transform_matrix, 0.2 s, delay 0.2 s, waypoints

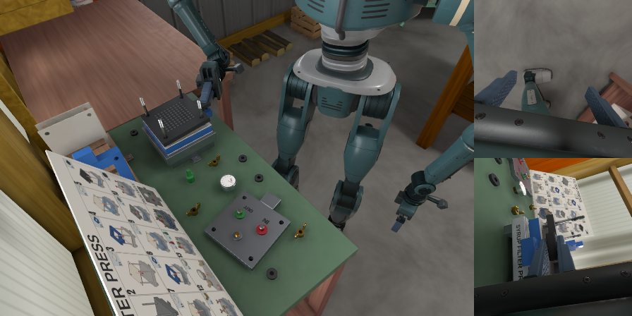R 285 -313 964, 95 31 -3, 4 -3 100, 14. L 97 327 495, -1 -1 -100, 99 -17 -1, 110. Camera 853 134 1533, -55 -35 -75, -46 88 -7
right matrix: -0.312 0.043 0.949 0.285 0.949 -0.026 0.313 -0.313 0.038 0.999 -0.032 0.964; gripper: 0.014
left matrix: 0.170 0.985 -0.007 0.097 0.985 -0.170 -0.007 0.327 -0.008 -0.005 -1.000 0.495; gripper: 0.110

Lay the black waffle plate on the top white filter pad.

right matrix: -0.312 0.034 0.949 0.285 0.949 -0.022 0.313 -0.313 0.031 0.999 -0.025 0.965; gripper: 0.024
left matrix: 0.178 0.984 -0.003 0.097 0.984 -0.178 -0.014 0.327 -0.014 -0.001 -1.000 0.495
